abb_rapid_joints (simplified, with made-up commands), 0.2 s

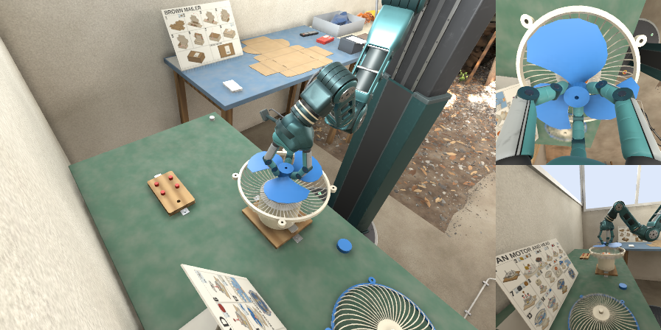R joints -30 26 114 -24 -104 -156, 470 182 991, 0 0 -100, -99 12 0, 32, tips 0 -27 152, 20 11 152, -20 12 152. Torso joints 702. Base. Camera 776 594 1479, -31 -65 -69, -92 38 5
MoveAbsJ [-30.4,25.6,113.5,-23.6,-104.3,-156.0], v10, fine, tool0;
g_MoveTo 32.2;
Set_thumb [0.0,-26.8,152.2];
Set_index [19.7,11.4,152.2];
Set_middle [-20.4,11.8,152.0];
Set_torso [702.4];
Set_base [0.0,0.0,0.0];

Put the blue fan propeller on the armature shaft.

MoveAbsJ [-30.6,25.6,113.8,-23.7,-104.6,-156.0], v40, fine, tool0;
g_MoveTo 17.5;
Set_thumb [0.0,-15.8,147.2];
Set_index [7.8,2.4,146.2];
Set_middle [-9.4,2.8,146.1];
Set_base [1.2,0.0,0.0];
